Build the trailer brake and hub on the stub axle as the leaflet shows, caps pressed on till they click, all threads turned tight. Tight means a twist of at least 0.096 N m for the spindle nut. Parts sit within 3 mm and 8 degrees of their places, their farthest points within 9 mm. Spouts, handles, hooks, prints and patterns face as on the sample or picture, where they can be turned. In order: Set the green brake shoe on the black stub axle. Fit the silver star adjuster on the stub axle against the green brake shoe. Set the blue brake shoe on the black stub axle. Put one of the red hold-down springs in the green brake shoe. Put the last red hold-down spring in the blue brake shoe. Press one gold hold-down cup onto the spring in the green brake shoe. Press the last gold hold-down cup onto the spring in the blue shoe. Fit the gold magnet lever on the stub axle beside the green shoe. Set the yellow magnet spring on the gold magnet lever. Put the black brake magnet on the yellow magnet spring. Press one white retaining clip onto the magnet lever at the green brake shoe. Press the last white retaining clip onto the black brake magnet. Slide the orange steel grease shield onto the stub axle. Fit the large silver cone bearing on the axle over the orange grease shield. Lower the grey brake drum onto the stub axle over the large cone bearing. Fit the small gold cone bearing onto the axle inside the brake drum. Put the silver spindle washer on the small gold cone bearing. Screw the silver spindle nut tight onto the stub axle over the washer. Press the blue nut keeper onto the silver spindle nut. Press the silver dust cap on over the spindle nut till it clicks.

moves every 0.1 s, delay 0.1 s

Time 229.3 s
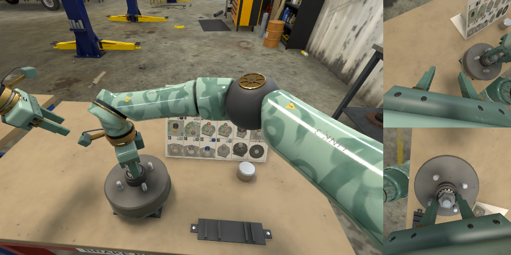C543 R453613325500600500453500588045e523543310 L402590345538586533566500425056e373548256 E488542

hold
R501499500500500500475
hold
hold
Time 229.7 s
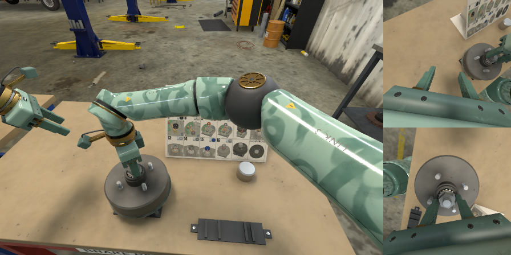C543 R453613325500600500449500586032e523543310 L402590345538586533566500425056e373548256 E488542

R500500499
R500500499500504500500
R500500499500520500500
R500500499500538500500
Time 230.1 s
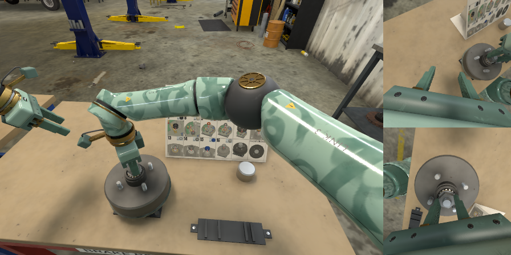C543 R453613325500600500462500592032e522543310 L402590345538586533566500425056e372548256 E488542

R500500499501546500500
R500500500501547500500
R500500500501547500500
R500500500501547500500e501508501
